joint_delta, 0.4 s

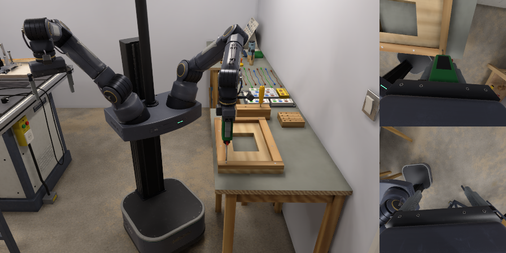R joints -30 -28 -41 91 -39 104 -20, 204 -485 401, 0 0 -100, 0 -100 0, 110. L joints 0 49 35 78 -46 75 101, 530 65 205, 1 1 -100, 83 -56 1, 42. Torso joints 588. Base. Camera 1305 -619 810, -73 47 -49, 56 83 -2

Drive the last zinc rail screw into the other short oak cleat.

R499502500496501502500500 L505511495506497488498490 T498 B500500500
